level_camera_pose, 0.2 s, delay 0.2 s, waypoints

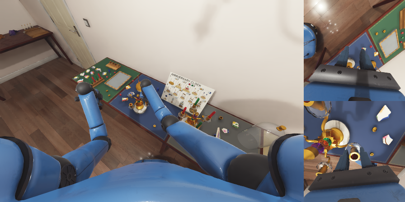R -43 723 498, 0 100 0, 98 0 -21, 34. L -390 623 438, -10 95 28, -15 -29 94, 35. Base. Head -1 54. Camera 1681, 0 81 58, 100 0 0
R489681374500600500598500479034 L402656360490595528485471594035 B500500500 E500500

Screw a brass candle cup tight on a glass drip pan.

R489680375500600500595500469022 L402656359490596528485471595035 E504501
